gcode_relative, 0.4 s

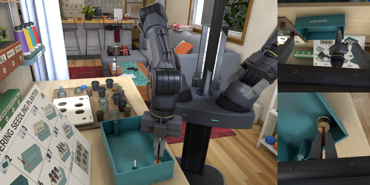R 571 -114 953, 5 -1 -100, -11 99 -1, 5. L 386 88 1123, 28 -62 -73, 91 40 0, 110. Base. Camera 1045 -21 1364, -86 -29 -41, -33 94 2

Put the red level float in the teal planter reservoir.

T1 G91 G1 X0.0 Y0.0 Z-8.8 A0.0 B0.0 C0.0 S0.0
